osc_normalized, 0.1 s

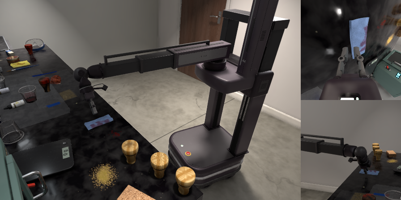R 865 147 931, -12 57 -81, -16 79 59, 14. Camera 917 1022 1515, -32 -79 -53, -93 38 -1

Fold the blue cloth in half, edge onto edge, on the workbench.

[0.000, 0.000, 0.041, 0.000, 0.000, 0.000, 0.61]
